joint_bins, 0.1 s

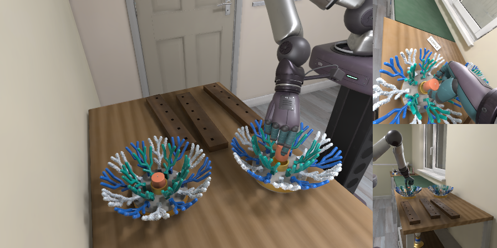R joints 41 62 64 126 63 -24 -125, 433 165 99, 0 0 -100, 64 77 0, 17, tips 15 25 124, 15 68 125, 7 45 63, -10 43 56, -22 42 50. Torso joints 733. Base. Camera 810 531 508, -25 -78 -57, -94 34 -6

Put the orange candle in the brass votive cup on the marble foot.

128 131 127 128 125 127 129 4 128 128 128 128 128 128 128 128 128 128 128 128 128 128 128 128 128 128 128
